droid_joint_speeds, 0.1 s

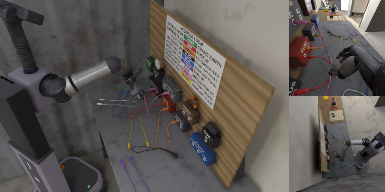R joints 113 34 28 86 90 86 34, 494 -368 120, 39 -56 -73, -89 -42 -15, 12, tips 14 22 91, 14 57 91, 5 37 63, -8 34 56. Torso joints 799. Base. Camera -434 -968 1062, 64 41 -65, 54 -84 0

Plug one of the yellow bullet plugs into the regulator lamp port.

[0.23, 0.51, -0.16, 0.05, 0.45, 0.34, 0.26, 0.85, 0.000, 0.000, 0.000, 0.000, 0.000, 0.000, 0.000, 0.000, -0.011, 0.000, 0.000, 0.000, 0.000, 0.000, 0.000, 0.00]
